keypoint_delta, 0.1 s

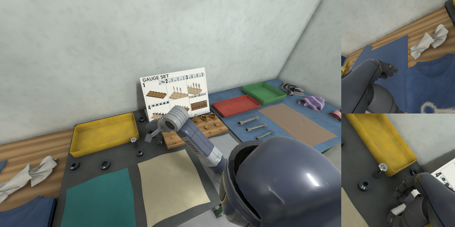R -72 508 390, 1 100 2, -72 -1 70, 31, tips 15 24 124, 23 70 125, 6 71 125, -10 40 66, -21 39 60. L -556 379 -52, 0 100 0, 72 0 -69, 96, tips 15 12 123, 21 -106 124, 4 -106 125, -13 -107 122, -28 -104 102. Base. Head -34 41. Camera 601, 0 66 75, 100 0 0

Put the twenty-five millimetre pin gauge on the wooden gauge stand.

R499502499511499511498498510t500499500i500500500m500501500r500500500l500501500 L500500500 B500500500
